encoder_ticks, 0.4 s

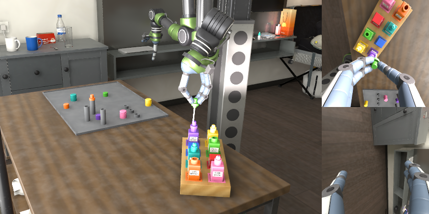R joints 66 -17 125 0 -109 0, 225 -539 120, 26 -58 -77, 31 -71 63, 126, tips 0 -75 146, 12 74 147, -12 74 147. L joints 83 7 117 35 -104 129, 191 621 207, -4 -2 -100, 96 29 -4, 7, tips 0 12 145, 12 -12 147, -12 -13 147. Torso joints 677. Base. Camera 430 1627 574, -12 -92 -36, -99 12 2
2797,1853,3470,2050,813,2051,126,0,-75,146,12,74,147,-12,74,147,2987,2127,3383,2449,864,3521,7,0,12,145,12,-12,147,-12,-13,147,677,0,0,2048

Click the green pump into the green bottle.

2796,1854,3469,2050,813,2051,126,0,-75,146,12,74,147,-12,74,147,3074,2177,3281,2451,887,3452,0,0,6,142,12,-5,144,-12,-6,144,677,0,0,2048
